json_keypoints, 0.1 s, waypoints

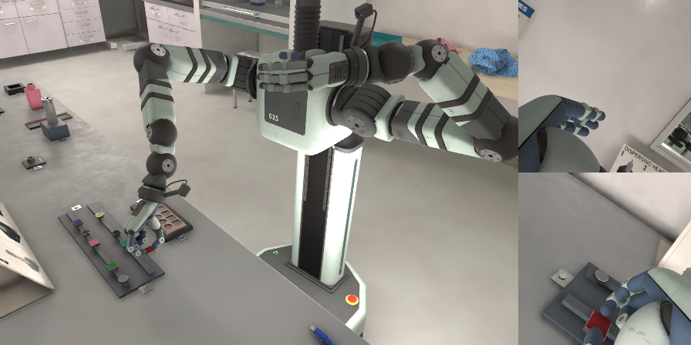R 583 -10 36, 3 34 -94, 100 -9 0, 8, tips 15 24 91, 15 52 92, 6 37 56, -8 35 50. L 421 215 479, 37 -93 -4, -93 -37 -2, 81, tips 13 10 103, 18 -89 104, 3 -89 105, -11 -90 102. Base. Camera 926 651 670, -63 -58 -52, -68 73 0
{"right": {"points": [579.5, -51.0, 148.3, 568.8, -8.5, 35.7, 597.0, -11.2, 35.6], "thumb": [14.6, 23.7, 90.9], "index": [14.8, 52.3, 91.8], "middle": [5.7, 36.9, 56.2], "ring": [-8.4, 35.0, 50.1]}, "left": {"points": [376.1, 326.6, 483.3, 373.9, 196.6, 477.9, 467.3, 233.9, 479.7], "thumb": [12.6, 10.3, 103.3], "index": [17.7, -89.0, 104.3], "middle": [3.4, -89.5, 105.3], "ring": [-10.6, -90.1, 102.1]}, "base": [0.0, 0.0, 0.000]}

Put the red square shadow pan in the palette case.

{"right": {"points": [543.2, -91.0, 149.6, 534.1, -48.6, 37.1, 558.3, -50.7, 37.0], "thumb": [14.6, 25.7, 89.6], "index": [15.0, 47.9, 89.8], "middle": [5.6, 36.9, 56.7], "ring": [-8.3, 35.1, 50.1]}, "left": {"points": [375.7, 325.4, 483.8, 373.5, 195.4, 478.2, 466.9, 232.7, 480.1]}, "base": [0.4, -0.2, 0.000]}
